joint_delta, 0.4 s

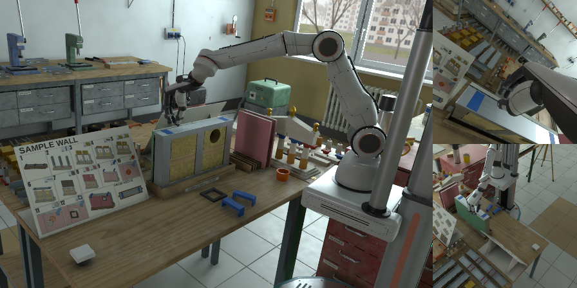R joints -27 27 83 -45 48 42, 731 278 291, 3 0 -100, 99 -13 3, 12, tips 21 50 177, 34 83 178, 9 83 178, -14 56 92, -30 56 84. Torso joints 524. Base. Camera -251 1315 759, 55 -75 -36, -78 -62 9

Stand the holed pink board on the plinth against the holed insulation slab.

R541444530452574571506t500497500i500503500m500503500r500501501l500500500 B500500500
